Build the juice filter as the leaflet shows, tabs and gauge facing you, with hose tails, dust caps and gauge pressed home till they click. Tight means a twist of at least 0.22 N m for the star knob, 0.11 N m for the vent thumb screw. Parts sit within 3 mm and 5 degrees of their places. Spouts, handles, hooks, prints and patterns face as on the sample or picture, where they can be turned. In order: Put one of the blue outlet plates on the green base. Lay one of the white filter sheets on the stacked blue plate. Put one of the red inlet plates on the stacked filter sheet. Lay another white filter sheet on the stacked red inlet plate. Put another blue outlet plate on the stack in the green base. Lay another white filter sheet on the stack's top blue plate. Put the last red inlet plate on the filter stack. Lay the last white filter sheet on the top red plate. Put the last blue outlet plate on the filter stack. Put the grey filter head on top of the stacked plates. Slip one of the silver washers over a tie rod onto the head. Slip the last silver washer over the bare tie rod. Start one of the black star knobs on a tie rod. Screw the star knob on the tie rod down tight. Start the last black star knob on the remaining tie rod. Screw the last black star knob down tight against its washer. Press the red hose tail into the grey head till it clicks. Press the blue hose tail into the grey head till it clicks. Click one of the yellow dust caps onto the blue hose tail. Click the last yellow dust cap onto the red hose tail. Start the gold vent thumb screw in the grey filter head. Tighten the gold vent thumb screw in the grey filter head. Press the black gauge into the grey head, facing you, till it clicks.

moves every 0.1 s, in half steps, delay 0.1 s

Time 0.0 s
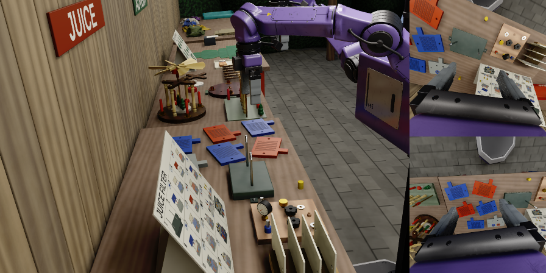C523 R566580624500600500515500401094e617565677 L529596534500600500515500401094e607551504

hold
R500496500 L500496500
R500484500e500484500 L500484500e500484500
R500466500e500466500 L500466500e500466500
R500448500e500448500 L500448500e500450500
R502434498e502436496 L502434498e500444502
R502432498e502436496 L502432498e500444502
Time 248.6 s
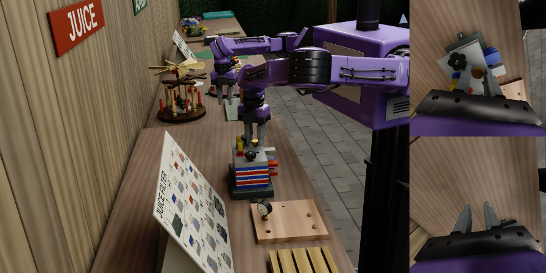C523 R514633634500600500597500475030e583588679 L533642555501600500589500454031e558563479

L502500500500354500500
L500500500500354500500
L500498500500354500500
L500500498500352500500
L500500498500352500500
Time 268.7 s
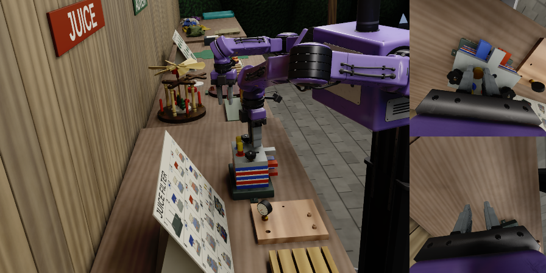C523 R514633634500600500597500475030e583589679 L533643555500600500522500402023e558561480

hold
L500500498500502500510
L500500498500502500507
hold
hold
L502488500
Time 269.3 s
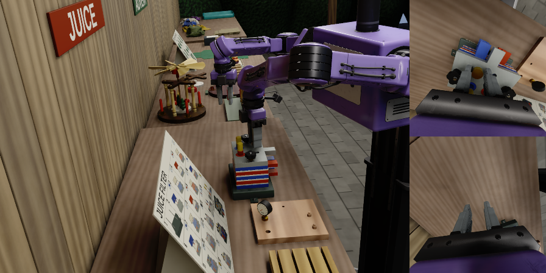C523 R514633634500600500597500475030e583589679 L533643555500600500521500402030e558561480

L502468500
L500454498
L499450492500496500500
L499460482500486500500
L500474469500474500500
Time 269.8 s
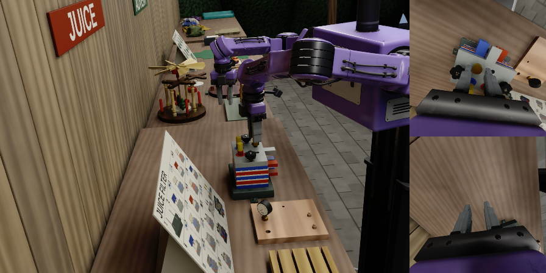C523 R514633634500600500597500475030e583589679 L533637555500600500521500402030e559557479

L497486459500462500500
L499494451500456500500
L498498447500452500500
L500500445500450500500
L500500443500450498500
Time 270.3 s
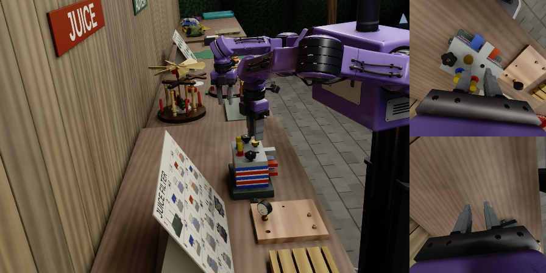C523 R514633634500600500597500475030e583589679 L533634547500600500544500410030e561555471

L500500443498450498500
L498502443498450500500
L498502445498450500500
L498504445500450500500
L498506445500450500500
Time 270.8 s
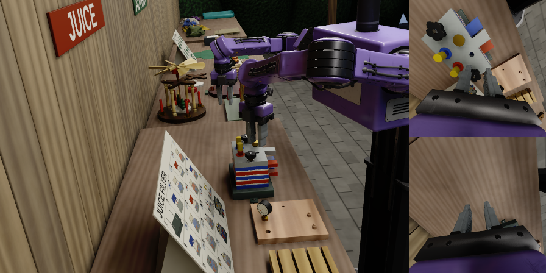C523 R514633634500600500597500475030e583589679 L533634536500600500573500431030e565555462

L498508445500450500503
L500510447500450500500
L500510447500452500500
L500514447500452500500
L498516447500452500500
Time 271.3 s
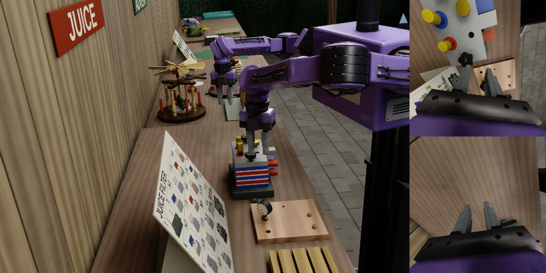C523 R514633634500600500597500475030e583589679 L532636525500600501592500461033e569556453

L499518449500450500500
L499518449500450500500
L499520449498450500500
L499522449498450500500
L499524451500450500500
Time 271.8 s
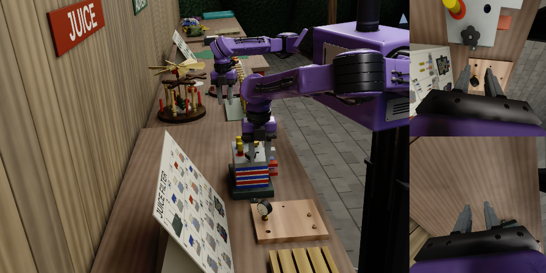C523 R514633634500600500597500475030e583589679 L532639514500600501600500495033e574559445

L497526451500450500500
L499526451500450500500
L499526451500452500500
L499526451500452500500
L499528451500450500500
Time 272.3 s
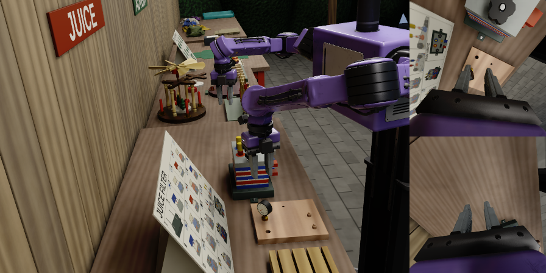C523 R514633634500600500597500475030e583589679 L532644504500600501595500530033e578562439

L499528451500450500500
L499528451500452500500
L498526455500452500500
L499530461500460500500
L499536471498470500500
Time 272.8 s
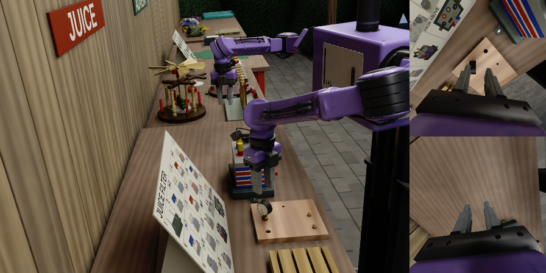C523 R514633634500600500597500475030e583589679 L531649495500600501581500558033e583566434

L501534482
L500522490500492500500
hold
hold
hold
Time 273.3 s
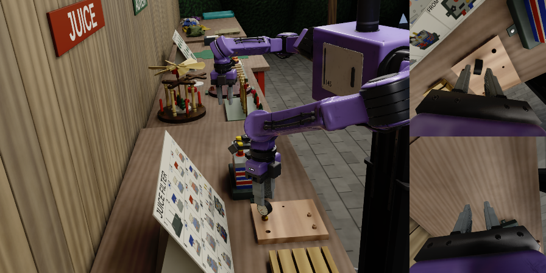C523 R514633634500600500597500475030e583589679 L531655490500600501570500571033e584568433

hold
hold
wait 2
L502510502498500500500
L502522502
L502530502
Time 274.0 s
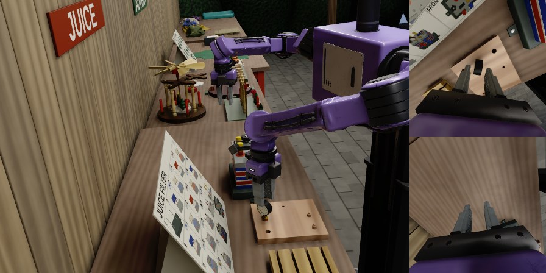C523 R514633634500600500597500475030e583589679 L531656490500600500570500571033e584569433

L500532500
L500532500
L500530500
L502522500
L500510500
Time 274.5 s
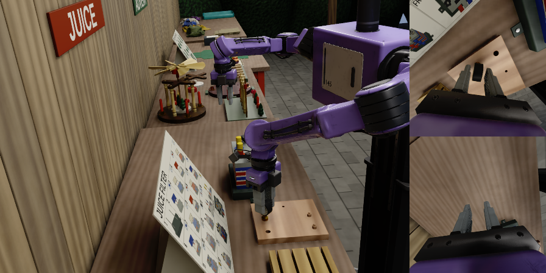C523 R514633634500600500597500475030e583589679 L531663490500600500570500571033e582572434

hold
L500500500500500500467
hold
hold
hold
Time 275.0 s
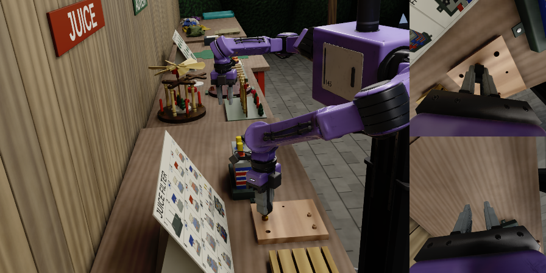C523 R514633634500600500597500475030e583589679 L531663491500600500570500571017e582572434

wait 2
L500488500
L500474500
L502456500500498500500
L506448503500494500500
L510446510500482500500
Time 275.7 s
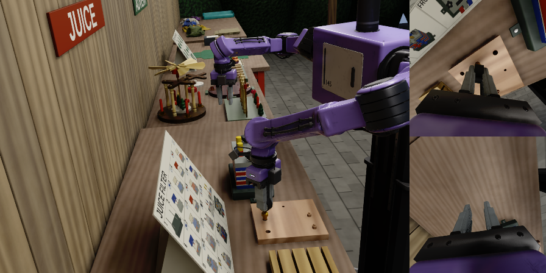C523 R514633634501600500597500475030e583589679 L531660491500600500570500571017e583571434

L516450515500468500500
L521454520500458500500
L524456523500452500500
L526456525500450500500
L527456527500448498500
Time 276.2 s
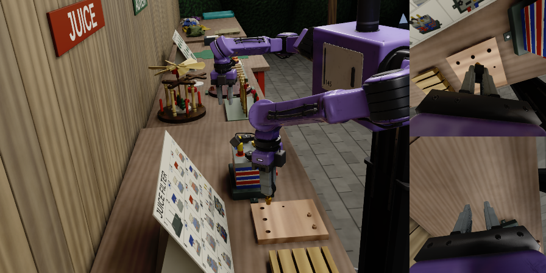C523 R514633634501600500597500475030e583589679 L535649494499600500551500586017e585566432

L525456527500448498500
L525458527500448498500e502494498
L525458527500450500500e500494502
L523460529500450500500e498496502
L521464530500450500500
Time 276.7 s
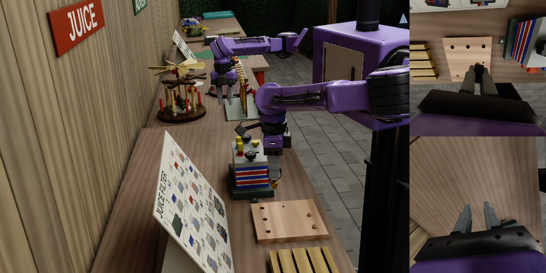C523 R514633634501600500597500475030e583588679 L540640500500600500516500599017e586564432

L518466532500448500500
L516468534500448500500
L511470537500448500500
L509474538500450498500
L507478540500450498500
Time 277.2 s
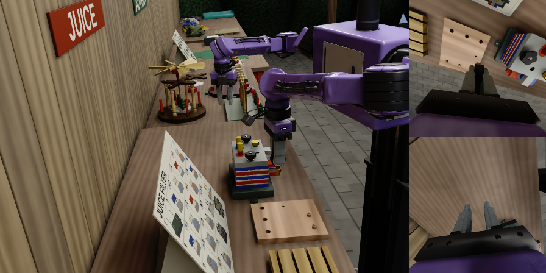C523 R514633634500600500597500475030e583588679 L544634506500600500480500598017e584563434

L504480543500450500500
L500484545500448500500
L498486546500448500500
L495490548500448500500
L493492550500450500500
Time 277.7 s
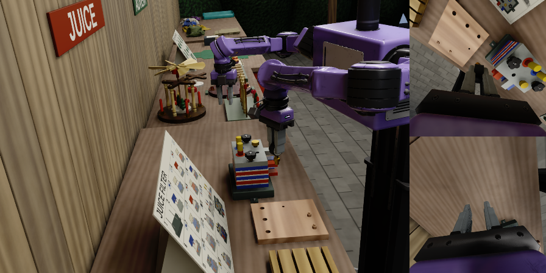C523 R514633634500600500597500475030e583588679 L544630515500600500446500584017e578563439

L491496551500450500500
L488496555502450500500
L488498555502450500500
L488500555500448500500
L486500554500448500500
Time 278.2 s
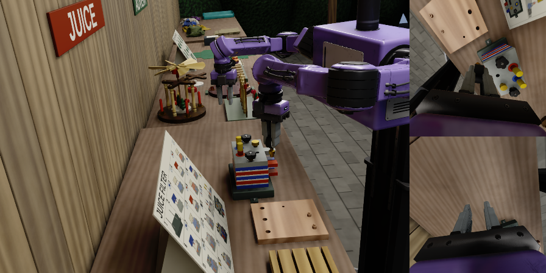C523 R514633634500600500597500475030e583588679 L542629526501600500420500560017e571564447

L485500556500448500500
L485500556500450500500
L484498554500450500500
L480498551500450502500
L475500546502450502500
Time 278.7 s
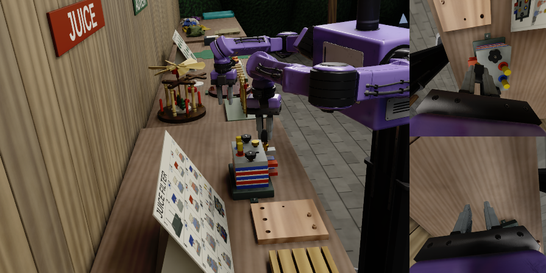C523 R514633634500600500597500475030e583588679 L539629537501600500404501528017e564567457

L472502540502454500500
L474510530502464500500
L482516521500476500500
L490522510500486500500
L495522505
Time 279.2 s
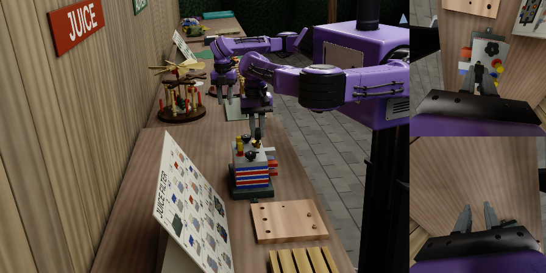C523 R514633634500600500597500475030e583588679 L534631544501600500400501501017e561569464

L498516500
hold
hold
hold
hold
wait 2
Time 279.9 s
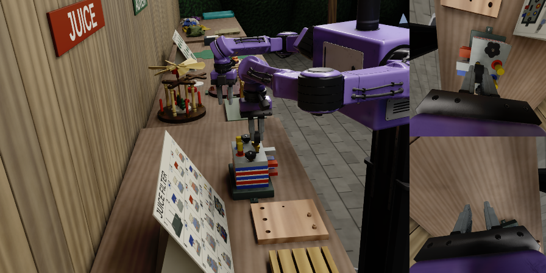C523 R514633634500600500597500475030e583588679 L533633544500600500400500500017e560571465

hold
L500502500500500502500
L500506502
L502508502
L502510500
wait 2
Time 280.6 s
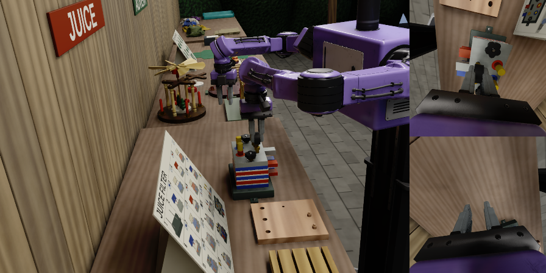C523 R514633634500600500597500475030e583588679 L533635545500600500400500499017e560572465

L500502500
hold
hold
L500506500
L500514500
L500520500
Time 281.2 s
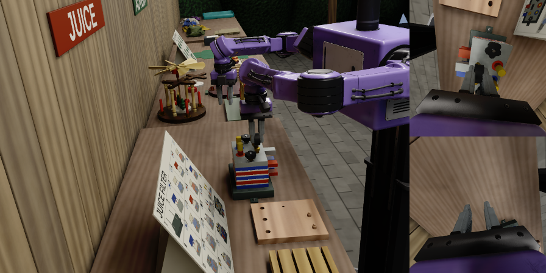C523 R514633634500600500597500475030e583588679 L533636545500600500400500500017e560572465

L500520500
L500520500
L500524500
L500526500
hold
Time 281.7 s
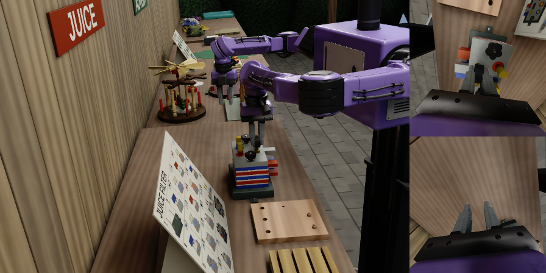C523 R514633634500600500597500475030e583588679 L533637545499600500400499500017e560573465

hold
hold
hold
L502518500
L502510500
L502504500
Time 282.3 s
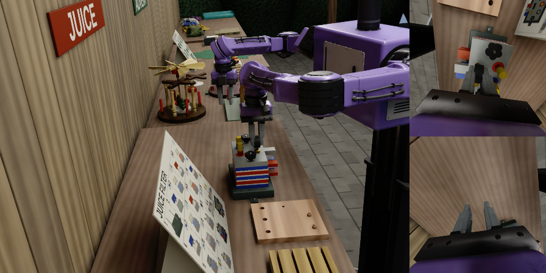C523 R514633634500600500597500475030e583588679 L533637545499600500400499499017e560573466

L502498500
L502496500
hold
hold
L502496500500500500512
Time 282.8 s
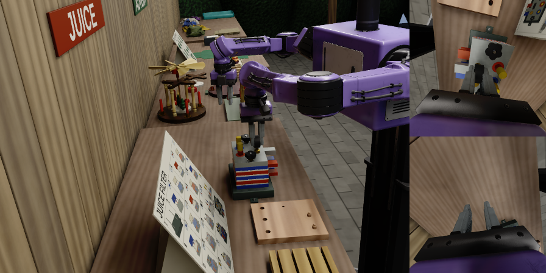C523 R513633634501600500597500475030e583588679 L533637545500600500400500500017e560573465

hold
L500494500
L500472500
L498446498
L500436488
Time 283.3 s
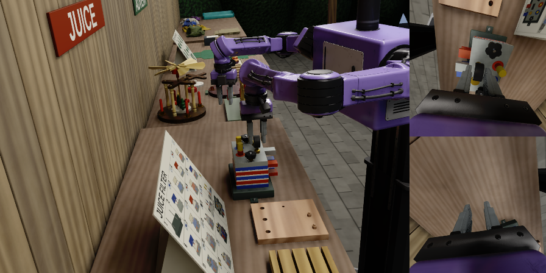C523 R514633634500600500597500475030e583588679 L533635545500600500400500499029e560572465

L501446472
L503470440
L503492407
L502508380
L504514367
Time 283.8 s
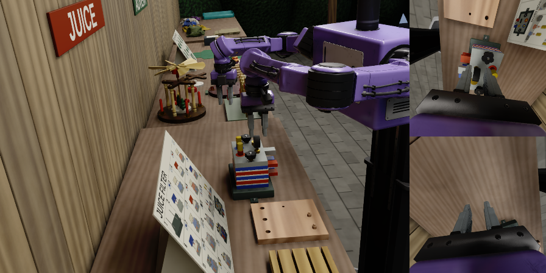C523 R514633634501600500597500475030e583588679 L534627535499600500400499500029e564567458

L505516363
L506516361
L504516360
L504516360
L505516365
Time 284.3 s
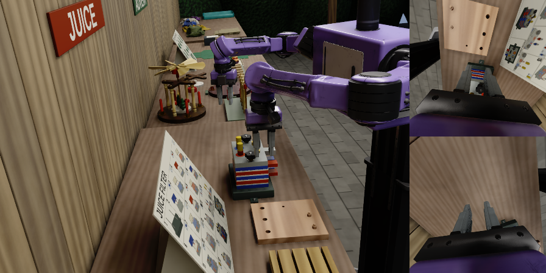C523 R514633634500600500597500475030e583588679 L534630507499600501400499499029e578568438

L504514370
L504512391
L504508413
L502506447
L501504474
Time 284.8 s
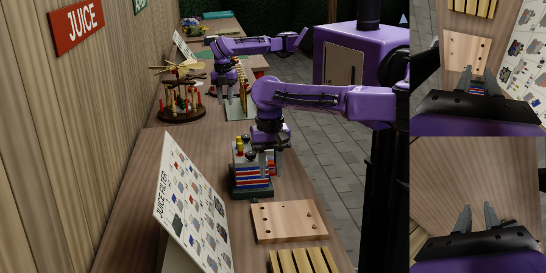C523 R514633634500600500597500475030e583588679 L535632485499600501400499500029e595569426

hold
hold
hold
hold
hold
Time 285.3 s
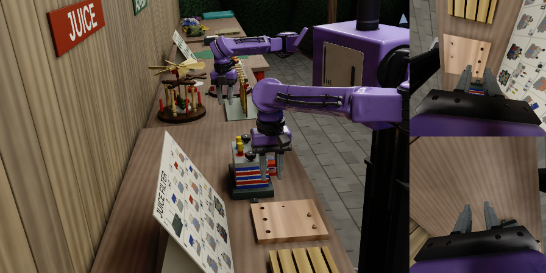C523 R514633634500600500597500475030e583588679 L535633482500600500400500500029e597569425

hold
hold
hold
hold
hold
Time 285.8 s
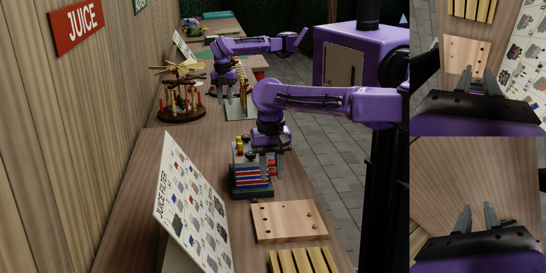C523 R514633634500600500597500475030e583588679 L535633482500600500400500500029e597569425

done
